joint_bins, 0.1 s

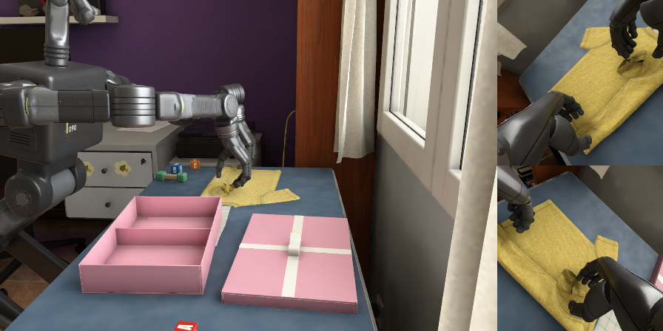R joints 101 3 -98 72 -93 71 -123, 518 88 64, -43 -2 -90, 87 25 -42, 41, tips 15 19 124, 21 75 126, 4 74 125, -12 75 122, -27 77 109. L joints 60 52 -43 102 67 -94 30, 488 282 63, -40 -2 -92, -91 15 40, 40, tips 15 -19 124, 21 -74 125, 4 -75 125, -13 -75 122, -28 -77 109. Torso joints 184. Base. Camera 853 -1152 469, -21 94 -28, 98 21 -1

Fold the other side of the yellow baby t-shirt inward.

130 129 128 132 125 127 130 109 128 128 128 128 128 128 128 128 128 128 128 128 128 128 128 128 129 129 131 126 129 131 107 128 128 128 128 128 128 128 128 128 128 128 128 128 128 128 128 128 128 128
